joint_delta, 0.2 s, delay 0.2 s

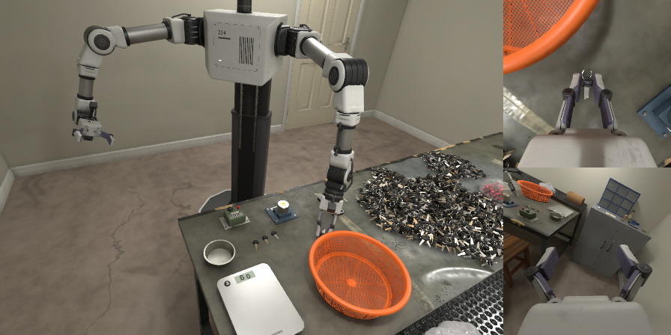R joints 91 35 73 87 -86 -6, 609 -355 228, 55 83 -7, 77 -48 41, 96. L joints 90 34 81 -54 17 -162, 535 502 19, 40 -2 -92, -4 -100 0, 21. Torso joints 823. Camera 1281 459 727, -80 -25 -54, -33 94 5

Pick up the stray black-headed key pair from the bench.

R501500501500500499500 L543514529513478469479
